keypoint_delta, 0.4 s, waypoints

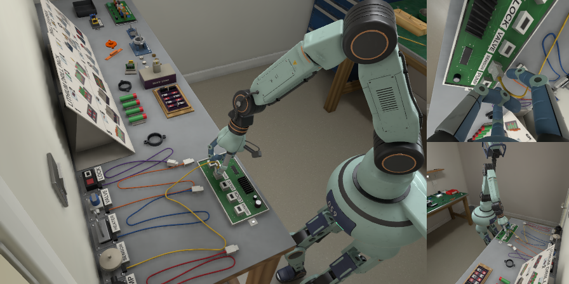R 50 835 686, -29 95 -14, -86 -32 -40, 38, tips 0 28 103, 23 13 147, -23 13 146. Base. Camera 901, 2 73 69, 100 -3 0

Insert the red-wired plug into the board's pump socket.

R518480476464495516462479514t500500500i500500500m500500500
